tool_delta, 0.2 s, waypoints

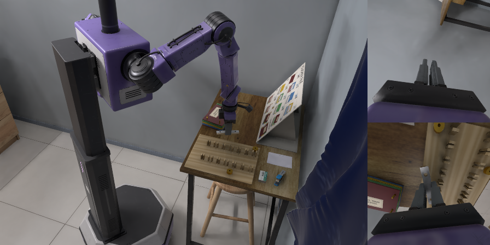R 218 907 1130, 4 100 -3, 0 -3 -100, 17. L -254 921 1585, 92 0 38, 0 100 -1, 11. Base. Camera 992, 1 61 80, 100 -1 0

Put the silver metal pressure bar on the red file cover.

R478421489501499532483 L500500500500500500500
